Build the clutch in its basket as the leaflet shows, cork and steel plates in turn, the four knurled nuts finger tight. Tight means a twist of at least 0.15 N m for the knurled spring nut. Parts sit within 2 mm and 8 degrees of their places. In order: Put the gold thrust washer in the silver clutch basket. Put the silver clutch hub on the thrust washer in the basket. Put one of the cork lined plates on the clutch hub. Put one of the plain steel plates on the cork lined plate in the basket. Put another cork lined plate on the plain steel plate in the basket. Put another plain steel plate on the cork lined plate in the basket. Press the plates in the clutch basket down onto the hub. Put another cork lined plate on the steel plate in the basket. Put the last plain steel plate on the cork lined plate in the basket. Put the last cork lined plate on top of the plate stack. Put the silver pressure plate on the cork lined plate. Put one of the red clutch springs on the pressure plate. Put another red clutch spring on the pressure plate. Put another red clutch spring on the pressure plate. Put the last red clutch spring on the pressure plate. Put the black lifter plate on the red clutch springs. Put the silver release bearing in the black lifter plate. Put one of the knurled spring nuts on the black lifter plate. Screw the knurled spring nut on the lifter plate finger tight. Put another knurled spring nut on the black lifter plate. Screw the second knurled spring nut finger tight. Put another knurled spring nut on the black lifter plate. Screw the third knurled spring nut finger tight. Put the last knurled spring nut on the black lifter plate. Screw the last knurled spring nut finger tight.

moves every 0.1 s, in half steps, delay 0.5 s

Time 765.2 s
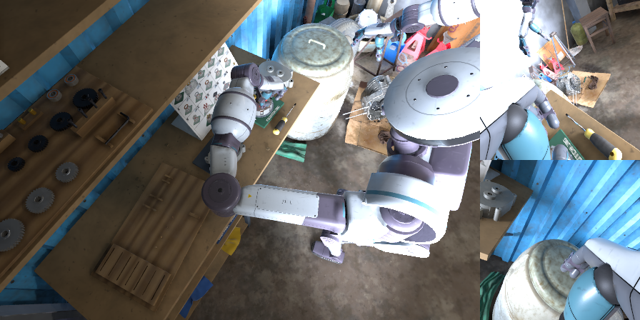C564 R642758514500600500432500573119t521486652i530630654m506630655e725625443 L524750437500600500418500443016t524467633i526416635m509445593e478702316

L509516482502480498500e501488473
L503512493500490498500e500496488
hold
hold
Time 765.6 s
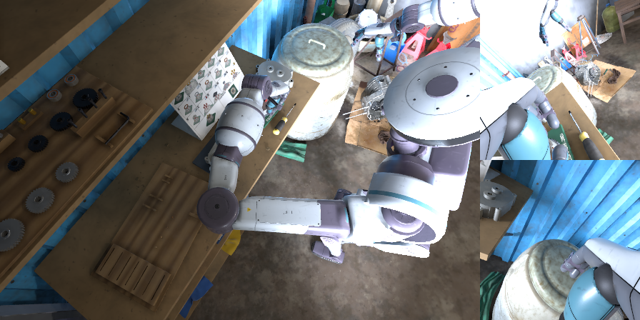C564 R642758514500600500432500573119t521486652i530630654m506630655e724625443 L529746427500600500440500420016t524467633i526416635m509445593e476695302

hold
hold
L502500500t516492503i499490504m499500508
Lt544472500i500459510m498487539
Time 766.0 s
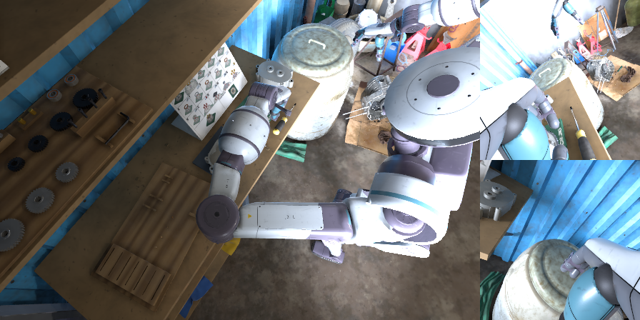C564 R642758514500600500432500573119t521486652i530630654m506630655e725626443 L531748423501600500450501413016t524467633i526416635m509445593e476692295

Lt558449486i505429500m496434561
Lt546432468i510428486m498380534
Lt511431458i510452479m500380493
Lt490450466i508479486
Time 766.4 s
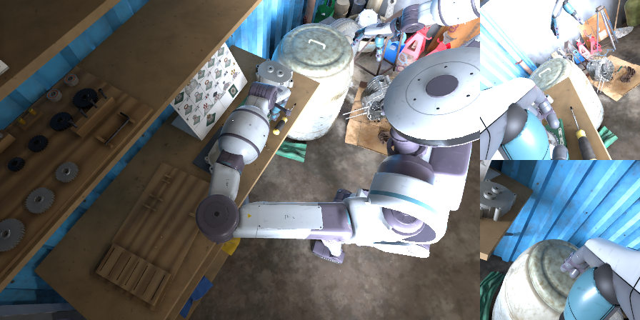C564 R642758514500600500432500573119t521486652i530630654m506630655e725625443 L531748423501600500450501413016t524467633i526416635m509445593e476692296

Lt490476480i504492493m501486490
Lt492496499i498509509m500510507
Lt495518513i489545529m499553525
Lt485536519i488586533m500605502
